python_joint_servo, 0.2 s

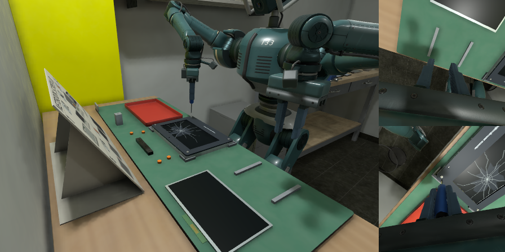R joints 127 32 -122 126 -69 65 112, 340 -111 127, 0 0 -100, 54 84 0, 17. L joints 131 74 -121 108 -77 95 -139, 398 379 181, 0 0 -100, 15 -99 0, 30. Torso joints 384. Base. Camera 834 639 392, -49 -77 -41, -84 53 2
right.servo_j([2.221, 0.560, -2.132, 2.191, -1.201, 1.133, 1.962])
right.gripper.move(0.017)
left.servo_j([2.281, 1.284, -2.107, 1.891, -1.345, 1.658, -2.431])
left.gripper.move(0.030)
torso.move(0.384)
base.move(0.000, 0.000, 0.000)

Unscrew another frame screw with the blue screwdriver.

right.servo_j([2.212, 0.557, -2.137, 2.192, -1.213, 1.126, 1.958])
right.gripper.move(0.000)
